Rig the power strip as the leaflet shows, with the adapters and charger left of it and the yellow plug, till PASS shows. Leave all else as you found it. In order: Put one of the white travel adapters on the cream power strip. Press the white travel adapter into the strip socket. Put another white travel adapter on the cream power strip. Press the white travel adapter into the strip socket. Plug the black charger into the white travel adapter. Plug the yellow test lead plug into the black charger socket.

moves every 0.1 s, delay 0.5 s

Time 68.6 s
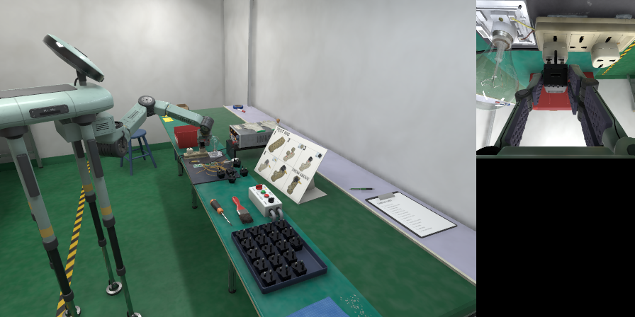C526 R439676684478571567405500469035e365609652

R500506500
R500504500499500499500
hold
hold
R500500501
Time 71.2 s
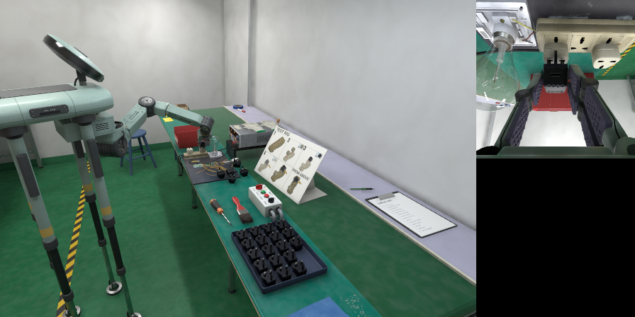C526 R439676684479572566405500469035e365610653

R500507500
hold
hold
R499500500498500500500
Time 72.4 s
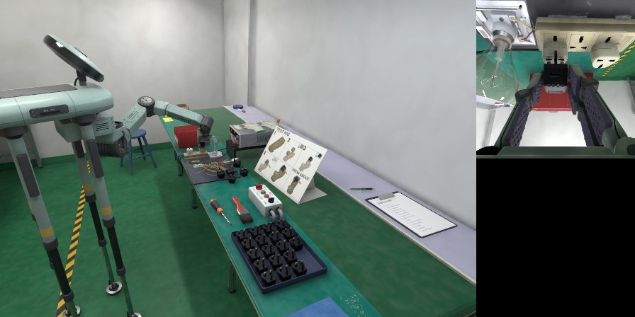C526 R438676684479572566405500469035e364609653

hold
hold
R500500499
R501496499
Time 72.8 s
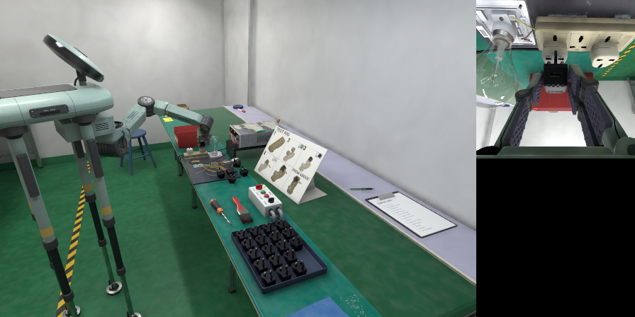C526 R438677684479573565405501469035e364610653

R501496499
hold
hold
hold
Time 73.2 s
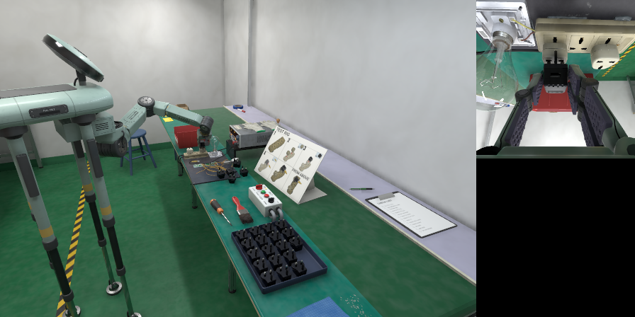C526 R438677684479572566405500469035e364610653

R501504500
R501507500
R500506500
R500503500500499500500
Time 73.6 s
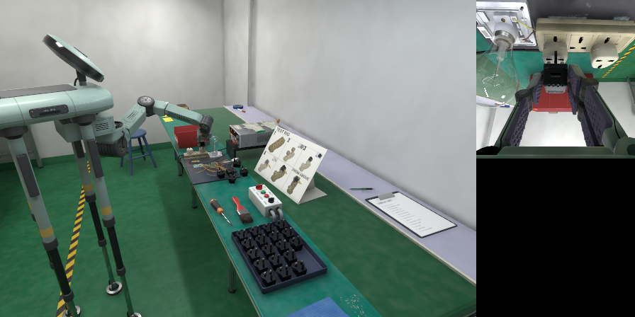C526 R439676684479573565405501469035e364609653

hold
hold
R500507501500500500500
R500514501
R500519501
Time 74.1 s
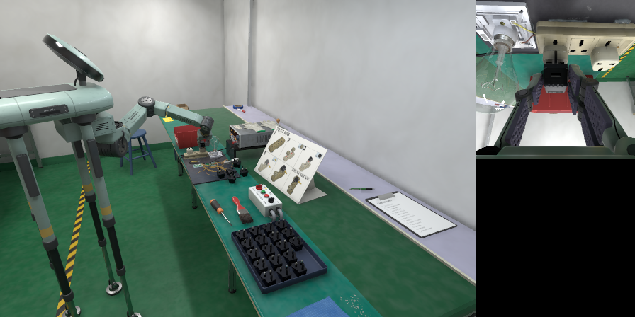C526 R439678684479573565405500469035e365610653

R500519501
R500518501
hold
hold
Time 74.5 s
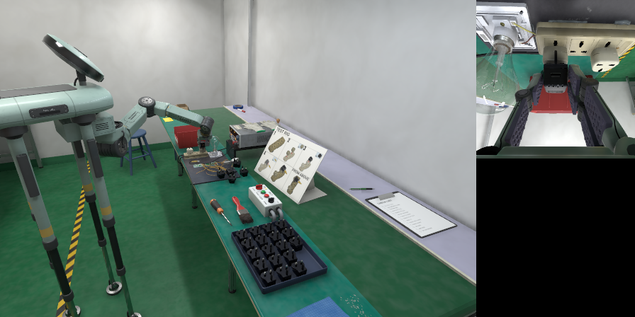C526 R439679683479573565405500469035e366611653

R500505502
R500498502
R500497502
R500497502
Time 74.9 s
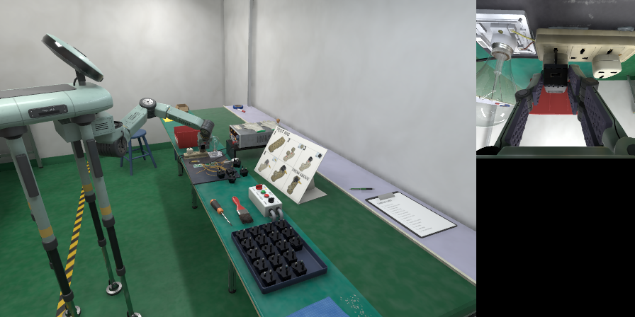C526 R439682683478571567405500469035e367612653

R500497502
hold
R500497502501500500513
hold
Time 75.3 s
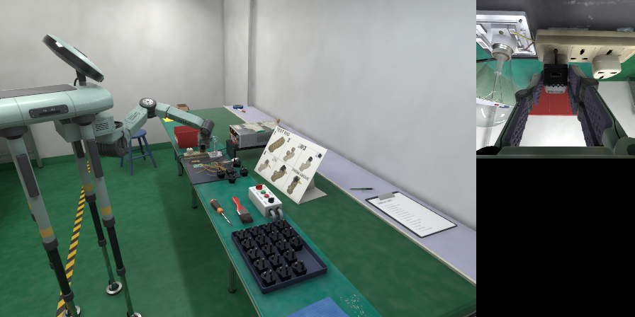C526 R439682683479573565405500469035e366612653

R500498501
hold
hold
hold
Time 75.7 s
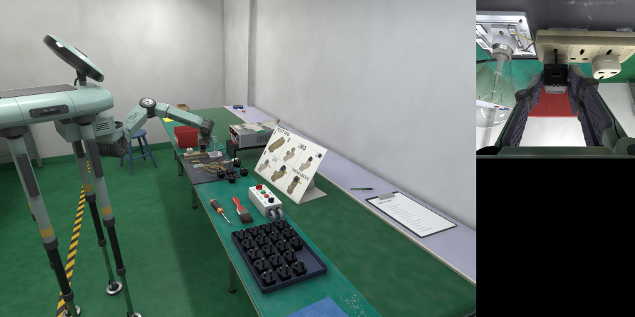C526 R439681684479573565405500469037e366612653

R503490491
R505480482499501501500
R504477477493508505500
R500483478486516510500
R494492481480524513500
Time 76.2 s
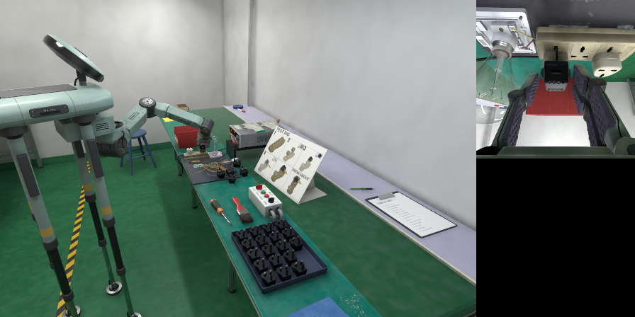C526 R439681684479573565405500469048e366612653

R488498482476530514500e473501506
R485502485475534513500
R484505486475537512492
R484506487476538509500
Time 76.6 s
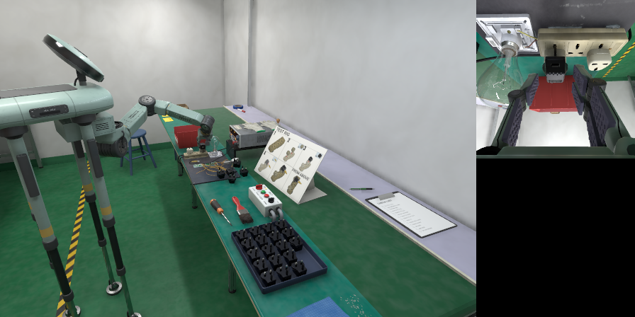C526 R440673676480576562403494476048e365606652

R484507487477538506500
R484509487479539504500
R485512488480538501500
R490516491483532499500
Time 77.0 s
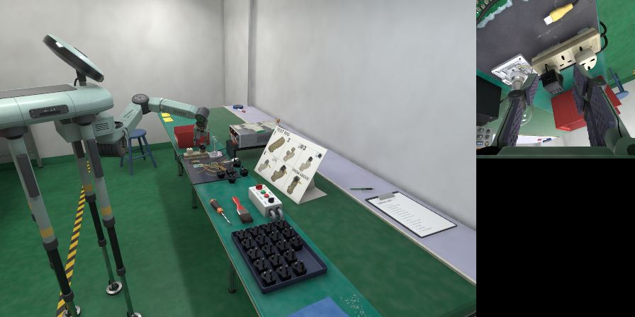C526 R435673668488592538410474534048e352608654

R494520495487526498500
R498521498493514499500
R500519499
R500511500500501500500
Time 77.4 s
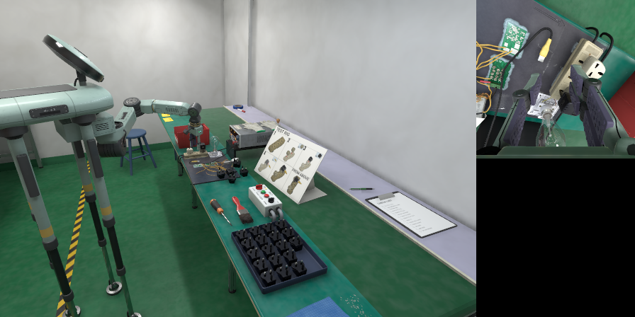C526 R428676663497599512445488583040e340616657

hold
hold
R500500500
R500502500500499500488
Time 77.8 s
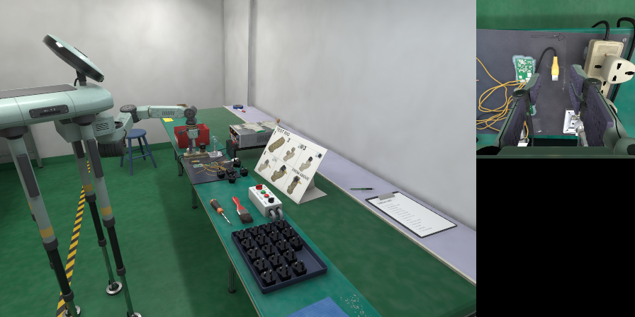C526 R427684661500600500466500594040e336624659

R501509500
R501518500
R500524500
R500524500
